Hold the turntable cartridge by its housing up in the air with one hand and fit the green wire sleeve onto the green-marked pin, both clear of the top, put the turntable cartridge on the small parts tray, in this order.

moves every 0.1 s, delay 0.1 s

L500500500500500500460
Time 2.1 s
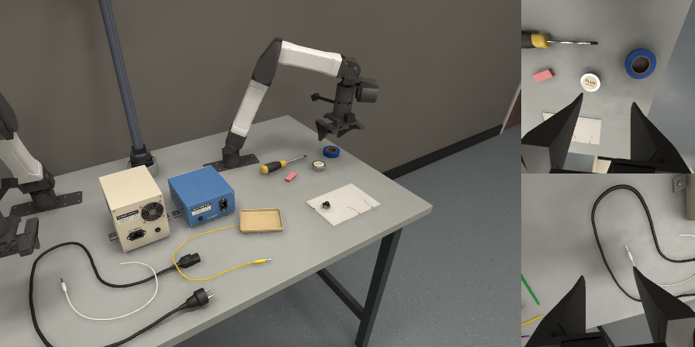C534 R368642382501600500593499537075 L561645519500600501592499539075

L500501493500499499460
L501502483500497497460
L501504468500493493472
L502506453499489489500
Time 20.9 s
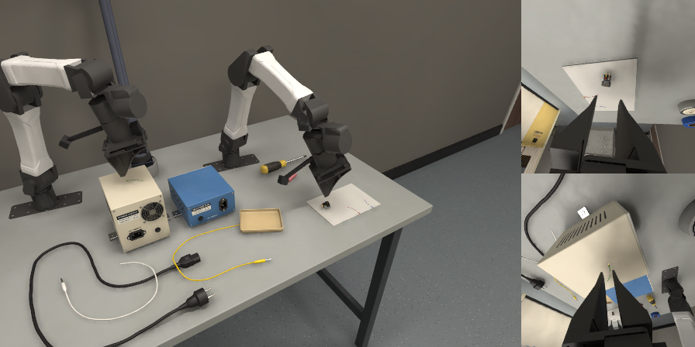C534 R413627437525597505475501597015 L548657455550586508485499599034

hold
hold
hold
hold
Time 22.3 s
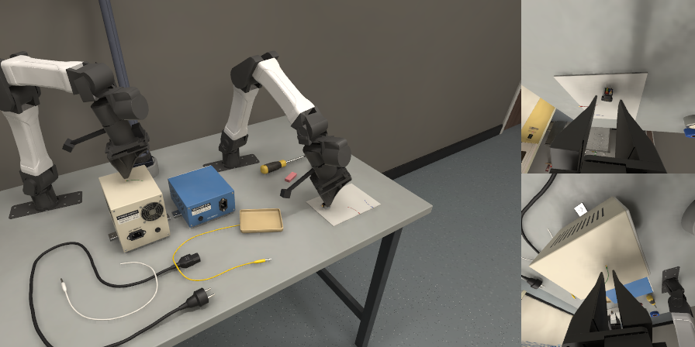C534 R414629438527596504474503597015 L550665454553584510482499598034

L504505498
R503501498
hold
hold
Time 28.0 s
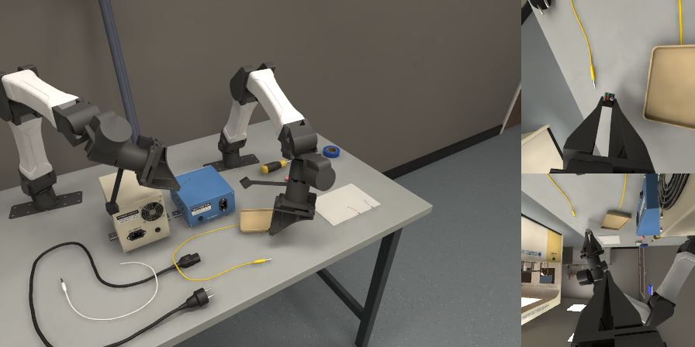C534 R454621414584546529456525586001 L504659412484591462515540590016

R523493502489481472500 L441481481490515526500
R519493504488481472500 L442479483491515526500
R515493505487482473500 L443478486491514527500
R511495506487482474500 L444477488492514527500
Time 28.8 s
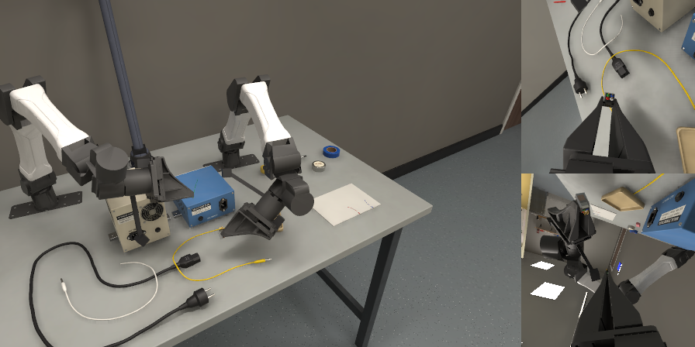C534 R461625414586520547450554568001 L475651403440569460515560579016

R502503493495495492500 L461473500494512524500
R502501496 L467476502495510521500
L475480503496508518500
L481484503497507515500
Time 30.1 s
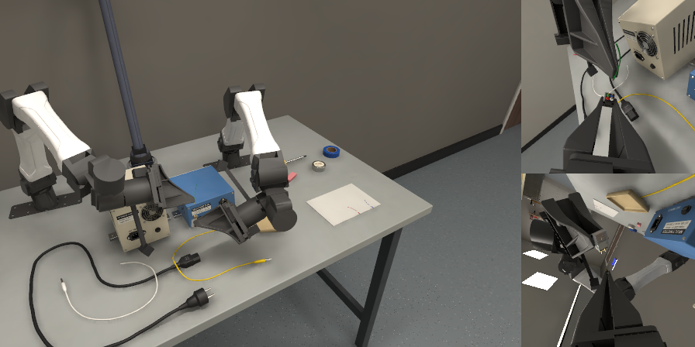C534 R461627412585515551452561563001 L459641402415542468506569572016

R501504496501497497500
R501506494
R501505494501497497500
R501502495
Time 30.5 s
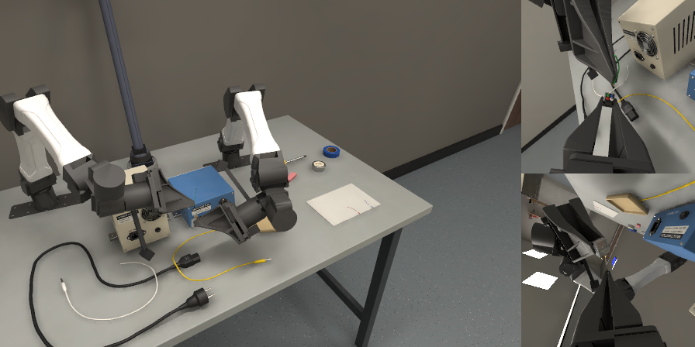C534 R461629410585514552452561563001 L459641402415542468506569572016

R500501496
R500501497
R500501498
R501501499
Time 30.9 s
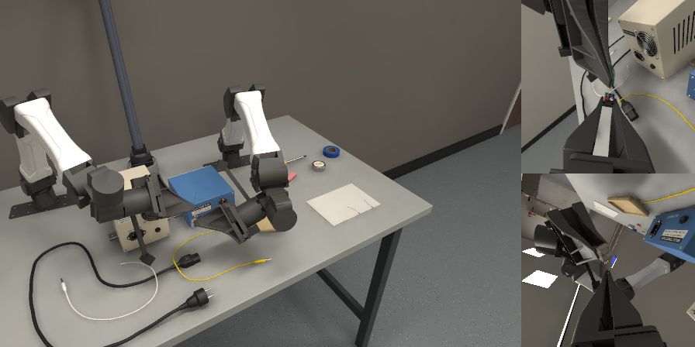C534 R461630409584513552452561563001 L459641402415542468506569572016

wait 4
R501499500
hold
R501500499
R501501499
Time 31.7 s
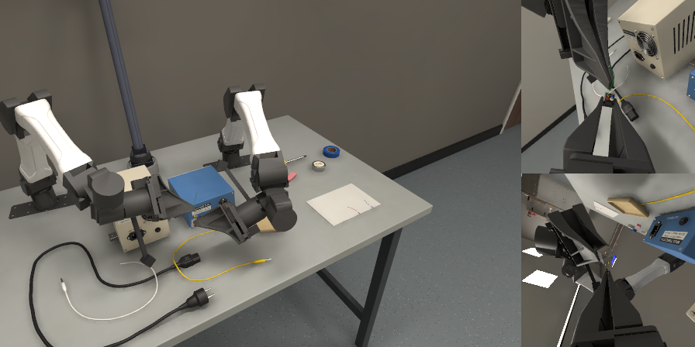C534 R462631408584512553452561563001 L459641402415542468506569572016

R501501498500499499500
R501501498
hold
R500500499500499499500
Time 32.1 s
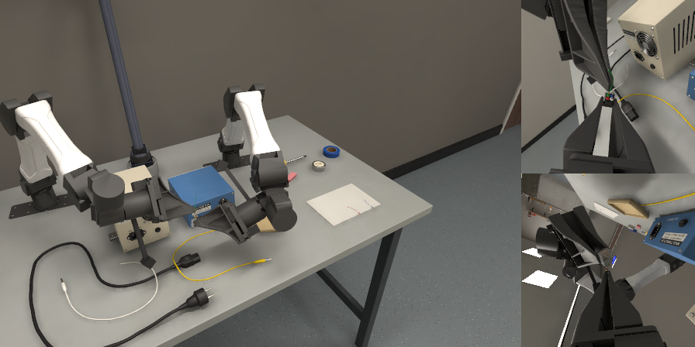C534 R462631408584512553452561563001 L459641402415542468506569572016

hold
hold
L499498500
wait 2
R500500502
hold
R500501502
R500503501501500500500
hold
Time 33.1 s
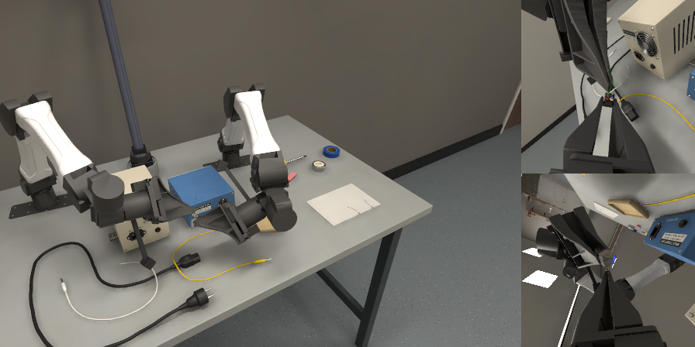C534 R462632408584512553452561563001 L459641402415542468506569572016

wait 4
R500502499
R500502498
R500503497
R500504497
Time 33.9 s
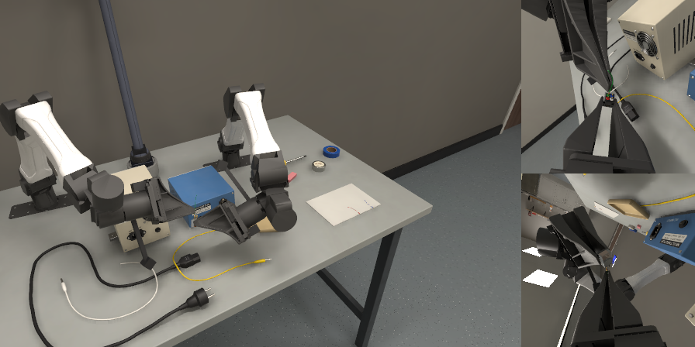C534 R462632408584512553452561563001 L459641402415542468506569572016

R500505497501501501500 L499497501499501502500
R500506496 L498496502499501503500
R500507495501503502500 L498494502499501504500
R500509493501504503500 L497492503500501505500
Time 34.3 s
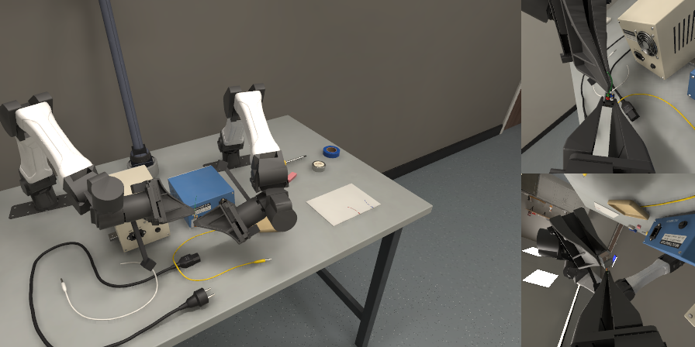C534 R462632407584512553452561563001 L459641402415542468506569572016

R500511491501505504500 L497489504500501506500
R500513489501506505500 L496487504500502507500
R500514488501507505500 L496485505500502508500
R499515487501507506500 L495484505
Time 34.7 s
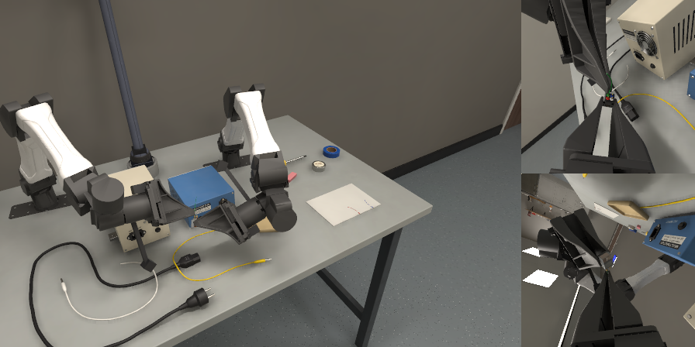C534 R462633406584512552452561563001 L459641402415541468506569572016

hold
L495485505
R499514489501507505500
hold
hold
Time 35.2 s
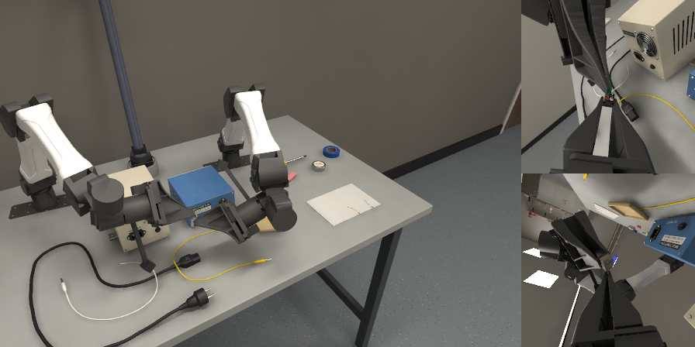C534 R461633406585512552452560564001 L458641403415541468506569572016

R500511491501506504500 L497488504
R500508494501504504500 L498491503500501506500
R500506495501503503500 L498493502500501504500
R500504497501502502500 L499495502499501503500
R500502499501500501500 L499498501499500502500
R500499501500499500500 L500500500499500501500
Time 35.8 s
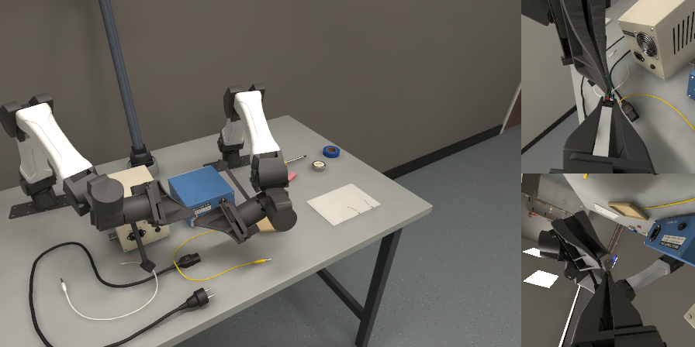C534 R462633406585512552452561564001 L458641403415541468506569572016

R500497503500498499500 L500502500499500499500
R500494504499497498500 L502503499499500498500
L502503498
hold
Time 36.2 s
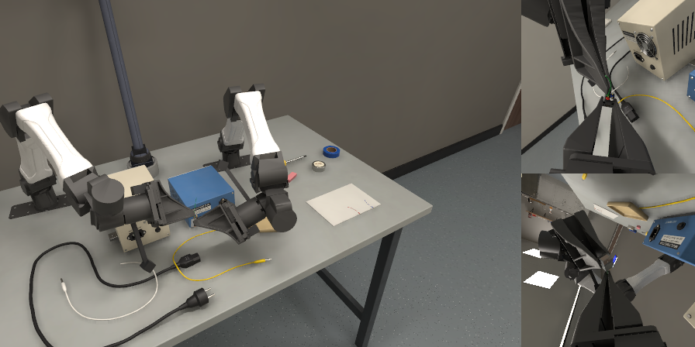C534 R462633407584512553451560563001 L459641403415541468506569572016

hold
R499496503 L501504499
R499496503500498498500
L501504500500500498500
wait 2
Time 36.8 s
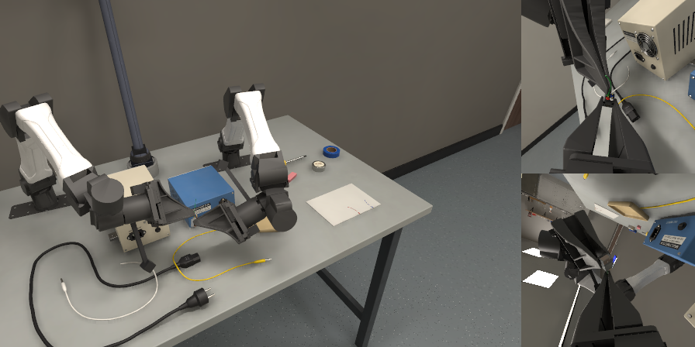C534 R462632407584512553452561563001 L459641402415541467506570572016

R499496503500498499510
R499496503500498499507
R499497503500498499500
hold
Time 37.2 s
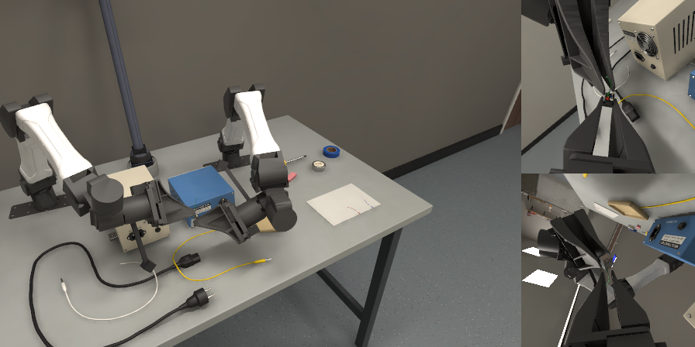C534 R462632407584511553452561563008 L459641402415541467506570572016

R500497502
hold
R499497501
R497497501
R494496500
R490494499
R484492495 L501505500501499497500
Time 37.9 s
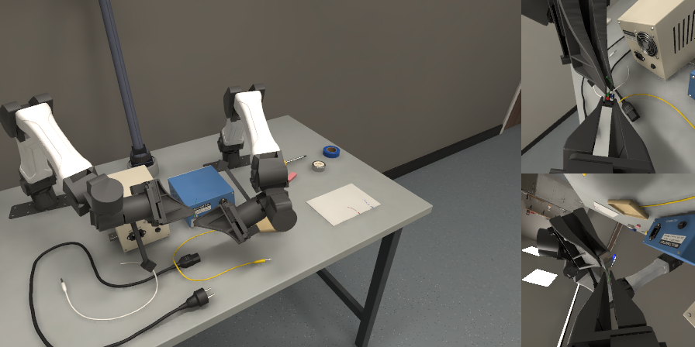C534 R461632407584511554452561562007 L459641402415541467506570572016

R476490491 L501508501503498494500
R468488484500500500500 L503513503505497489500
R461485476501502500500 L506516504508495485500
R459485470501504501500 L509519505511493481500
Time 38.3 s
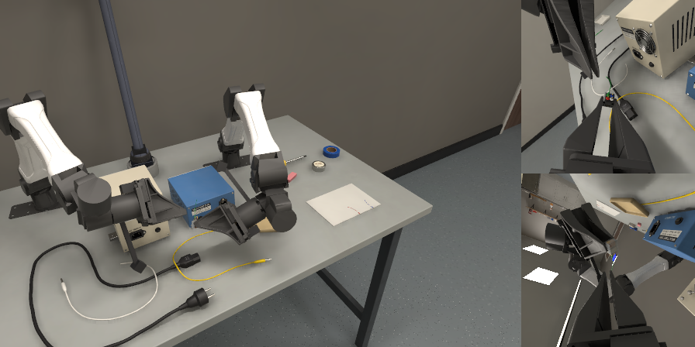C534 R456629403584511552453563563007 L459643403416544468508568573016

R461485467501505501500 L511522507513491478500
R465486469501505501500 L514523509515490476500
R469488473502505501500 L517524511515489475500
R474491480502504501500 L520524511516489475500
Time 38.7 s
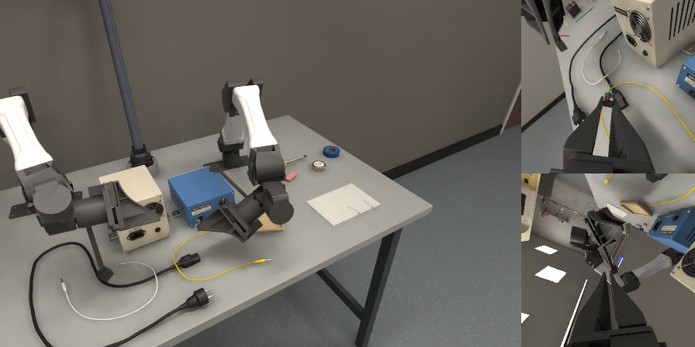C534 R446624393588511547457563565007 L460646404425558468514561578016

R479493486502503500500 L522524513515488474500
R485494491502502500500 L524523514515488474500
L526522517515487474500
R495496500 L528520518514487473500
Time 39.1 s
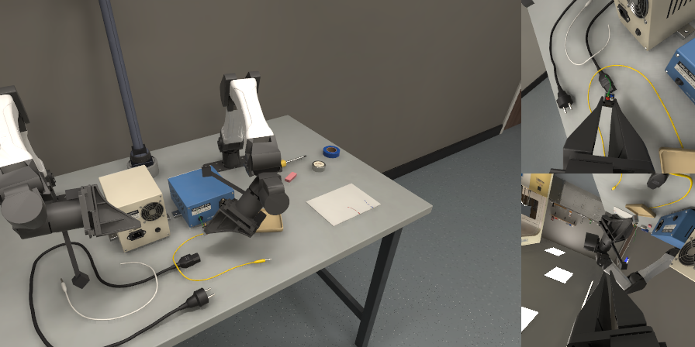C534 R438622384590511541461562568007 L465652408445578470519546587016

L530518519513487473500
L532515520513487473500
L534513521512487473500
L536510523511487473500
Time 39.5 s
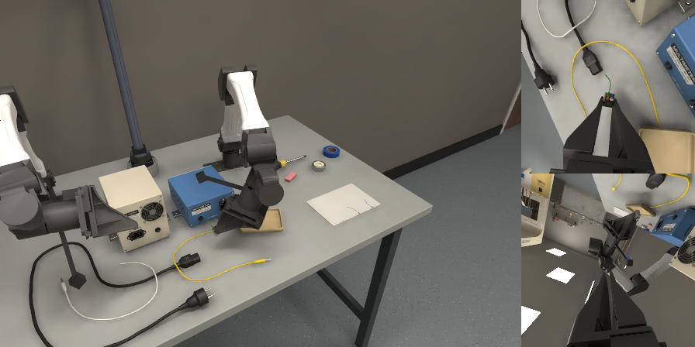C534 R437622384591511541461561569007 L471657413467591475518532593016

L537508524511487473500
L539505524510487472500
L539503524509487472500
L540500525508487472500
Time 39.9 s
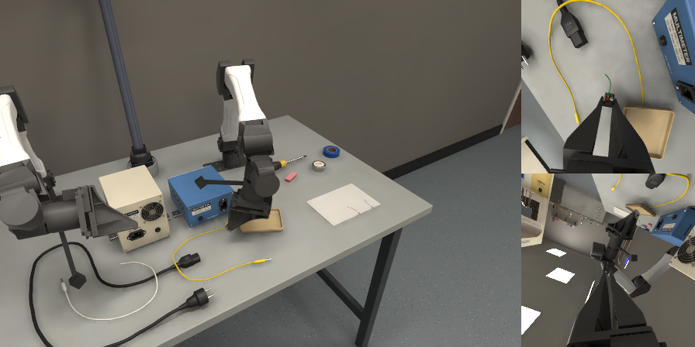C534 R437622384591511541461561569007 L479659418488597481515521597016

L541498526508487472500
L541495526507487472500
L541492526507487471500
L540489526506488471500
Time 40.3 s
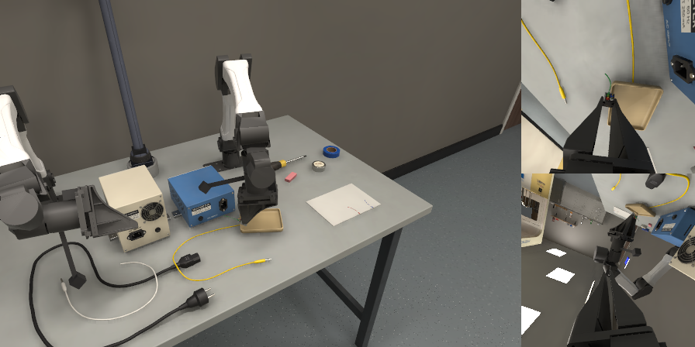C534 R437622384591511541461561569007 L490659425517598489508510599016

L540487526505488472500
L537492523504489475500
L531503519503491479500
L523513513502493484500
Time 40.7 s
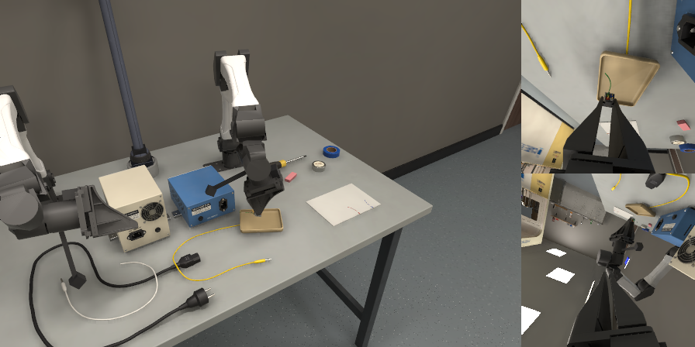C534 R437622384591511541461561569007 L499656432540591496500505600016

L516519506
L511516499498497492500
L507511495
hold
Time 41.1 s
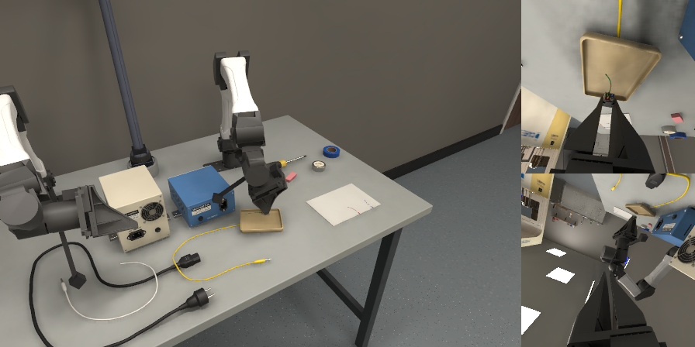C534 R437622384591511541461561569007 L504660437550586502496500600016

hold
hold
hold
hold
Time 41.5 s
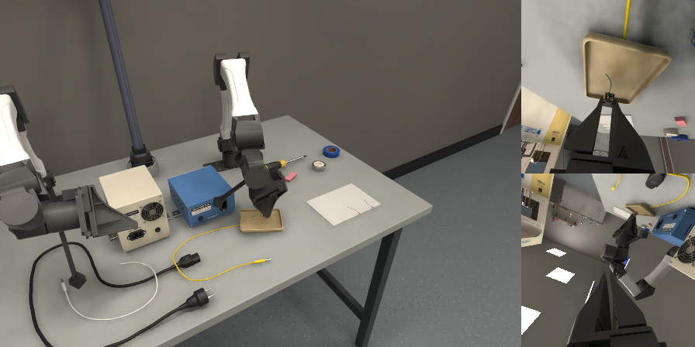C534 R437622384591511541461561569007 L505662435553585500495502600016

hold
L502504499
L502507499
L503510498499499498500
L503510497
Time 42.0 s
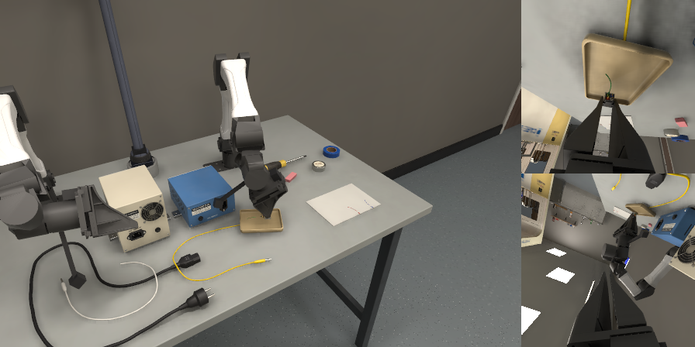C534 R437622384591511541461561569007 L505663436553585500495502600016

L503510496
L503509496
L503508497
L502507497
